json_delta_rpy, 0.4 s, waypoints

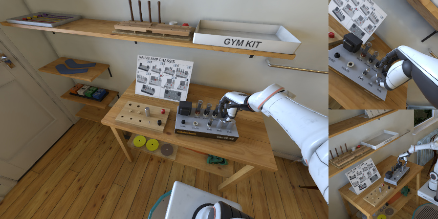R 527 20 168, 6 3 -100, 97 25 6, 40, tips 21 36 176, 34 97 178, 9 97 178, -14 58 92, -31 57 82. Base. Head 19 47. Camera 16 182 680, 64 22 -73, 32 -95 0

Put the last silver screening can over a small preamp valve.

{"arm": {"position": {"x": -2.9, "y": 57.9, "z": 34.7}, "rotation": {"roll": -1.1, "pitch": 0.4, "yaw": 0.0}, "thumb": {"thumb_x": 0.2, "thumb_y": 0.4, "thumb_z": 0.0}, "index": {"index_x": 0.0, "index_y": 0.4, "index_z": 0.0}, "middle": {"middle_x": 0.2, "middle_y": 0.2, "middle_z": 0.0}, "ring": {"ring_x": 0.0, "ring_y": -1.1, "ring_z": 1.3}, "little": {"little_x": 0.9, "little_y": -1.0, "little_z": 1.5}}, "base": {"forward": 0.1, "left": 0.0, "turn_left": 0.0}, "head": {"pan": -0.1, "tilt": 0.0}}
